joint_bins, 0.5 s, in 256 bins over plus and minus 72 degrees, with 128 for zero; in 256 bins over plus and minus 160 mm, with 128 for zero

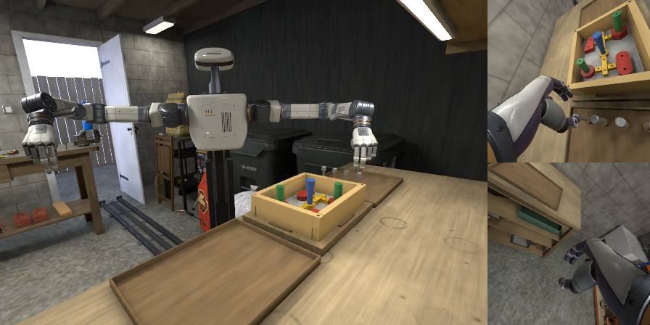R joints 57 95 -49 90 109 -65 -27, 469 -560 203, -1 0 -100, 94 34 -1, 38, tips 15 20 125, 24 73 125, 7 73 125, -10 40 66, -22 39 60. L joints 68 85 -65 94 101 -57 -20, 526 475 143, 0 -1 -100, -90 43 0, 42, tips 15 -18 124, 24 -75 125, 6 -75 125, -10 -40 66, -22 -39 59. Torso joints 683. Base. Camera 1307 -77 384, -96 15 -24, 17 99 -4

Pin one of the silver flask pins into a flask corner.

128 128 128 128 128 128 128 102 128 128 128 128 128 128 128 128 128 128 128 128 128 128 128 126 130 127 127 130 130 125 112 128 128 128 128 128 128 128 128 128 128 128 128 128 128 128 128 128 128 128
